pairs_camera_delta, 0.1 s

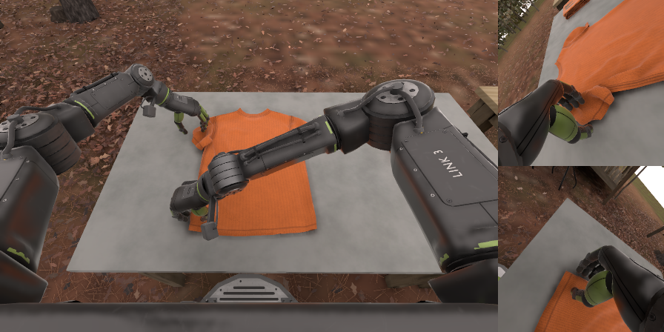R -143 134 559, 1 58 81, -99 -8 6, 30, tips 15 25 124, 21 69 125, 4 70 125, -12 70 122, -28 72 110. L -189 -125 734, 0 57 82, -97 21 -15, 44, tips 15 -18 124, 21 -76 125, 4 -77 125, -12 -77 122, -27 -79 109. Base. Head 0 55. Camera 572, 0 -57 -82

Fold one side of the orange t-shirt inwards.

R: position x=-1 y=+0 z=+1 grip=+1 thumb thumb_x=+0 thumb_y=+0 thumb_z=+0 index index_x=+0 index_y=+0 index_z=+1 middle middle_x=+0 middle_y=+1 middle_z=+0 ring ring_x=+0 ring_y=+0 ring_z=+0 little little_x=+0 little_y=+0 little_z=+0 | L: position x=+0 y=+0 z=+0 grip=-1 thumb thumb_x=+0 thumb_y=+0 thumb_z=+0 index index_x=+0 index_y=-1 index_z=+0 middle middle_x=+0 middle_y=+0 middle_z=+0 ring ring_x=+0 ring_y=-1 ring_z=+0 little little_x=+0 little_y=-1 little_z=+0
